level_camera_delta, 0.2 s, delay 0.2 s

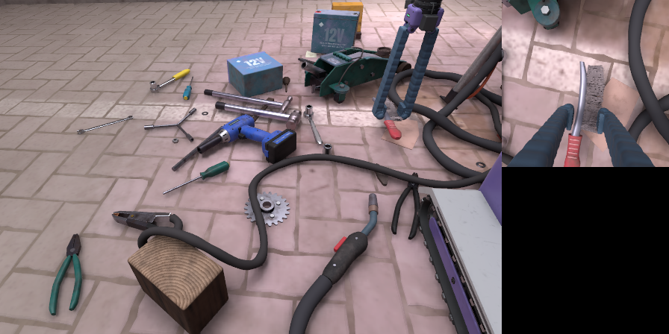R 428 545 889, -5 100 0, 100 5 -2, 48. Camera 630, -3 65 76, 100 4 0

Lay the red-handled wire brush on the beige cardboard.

R549528501501512498495
